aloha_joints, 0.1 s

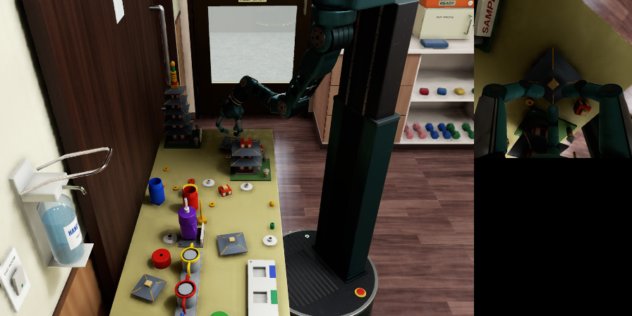R joints 84 21 71 34 -70 119, 189 -449 789, 0 0 -100, -88 47 0, 31, tips 0 -24 136, 21 12 136, -21 12 136. Torso joints 716. Base. Camera 951 1019 1808, -39 -72 -57, -88 48 -1
[1.459, 0.367, 1.242, 0.597, -1.230, 2.075, 0.21, 0.000, -0.024, 0.136, 0.021, 0.012, 0.136, -0.021, 0.012, 0.136, 0.716, 0.000, 0.000, 0.000]

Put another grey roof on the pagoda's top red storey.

[1.459, 0.368, 1.199, 0.607, -1.194, 2.049, 0.21, 0.000, -0.024, 0.136, 0.021, 0.012, 0.136, -0.020, 0.012, 0.136, 0.716, 0.000, 0.000, 0.000]
